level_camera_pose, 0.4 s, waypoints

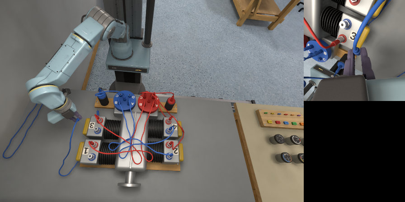R -268 637 235, 30 94 -14, -82 19 -53, 12. Base. Camera 883, 9 88 46, 99 -10 0
R433659309530594486418519447012 B500500500

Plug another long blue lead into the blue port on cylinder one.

R443657283549579462432507427000
